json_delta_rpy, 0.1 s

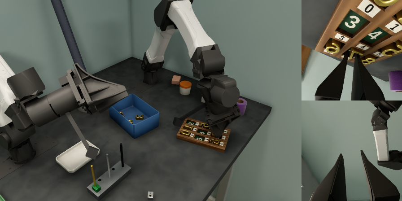R 347 -147 1066, 47 83 32, -36 51 -78, 31. L 470 140 825, 40 30 -87, -60 80 0, 13. Camera 695 -467 1358, -53 64 -55, 77 64 0

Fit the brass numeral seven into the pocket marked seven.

{"left": {"position": {"x": -1.6, "y": 0.8, "z": 4.2}, "rotation": {"roll": 0.1, "pitch": 0.2, "yaw": 0.0}, "grip": 0.26}}
